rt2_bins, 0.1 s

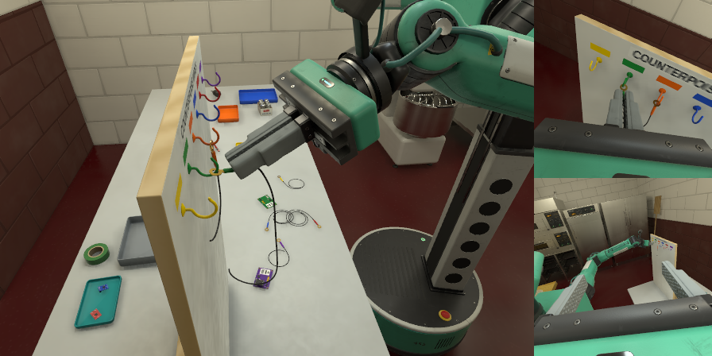R 348 -80 837, -1 100 -7, 100 1 -1, 110. L 566 805 546, 77 50 -40, 57 -82 7, 3. Base. Camera 498 1070 727, 13 -79 -59, -99 -16 -1

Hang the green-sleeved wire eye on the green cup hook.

0 128 128 128 128 128 128 0 128 128 128 128 127 128 254 128 128 128
